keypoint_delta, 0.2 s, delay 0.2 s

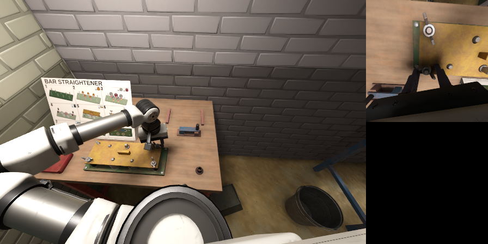R -121 552 330, 0 100 0, -97 0 -22, 40. Base. Camera 627, 0 76 65, 100 0 0

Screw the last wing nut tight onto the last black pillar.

R500489500500499499500499500 B500500500
